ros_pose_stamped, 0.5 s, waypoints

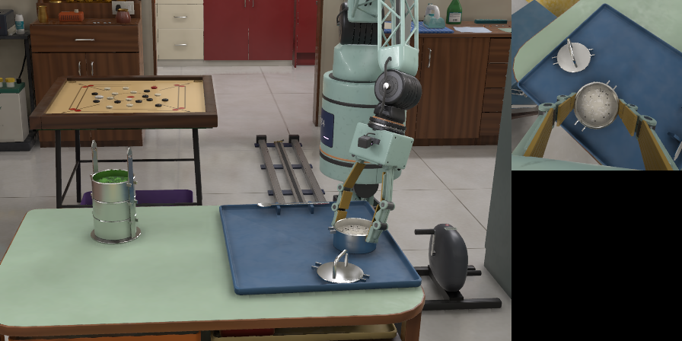R 344 809 57, 31 14 -94, 40 -91 -1, 102. Base. Camera 996 2350 785, -24 -91 -34, -97 25 1
pose: {position: {x: 0.3436, y: 0.8090, z: 0.0574}, orientation: {x: -0.964, y: -0.203, z: -0.167, w: 0.038}}
gripper: {position: 0.1020}
base: {forward: 0.0000, left: 0.0000, turn_left: 0.000}

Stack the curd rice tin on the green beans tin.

pose: {position: {x: 0.3533, y: 0.8065, z: 0.1174}, orientation: {x: -0.964, y: -0.199, z: -0.172, w: 0.034}}
gripper: {position: 0.0926}
base: {forward: 0.0000, left: 0.0001, turn_left: 0.000}
